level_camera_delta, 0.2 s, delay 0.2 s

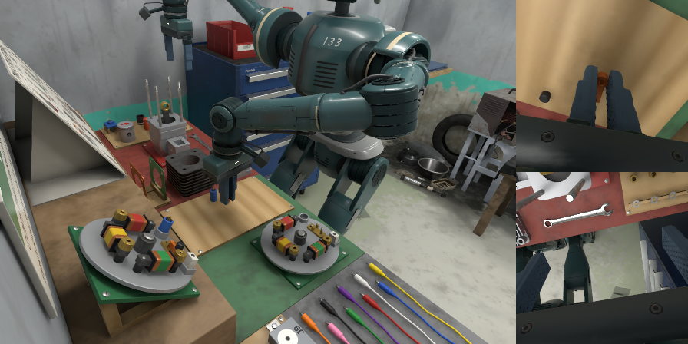R -227 266 1013, 0 100 0, -62 0 79, 110. L -46 470 613, 0 100 0, -67 0 -75, 11. Base. Camera 525, 3 54 84, 100 -5 0

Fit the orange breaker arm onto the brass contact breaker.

R500500500 L583469470499508500489 B500500500
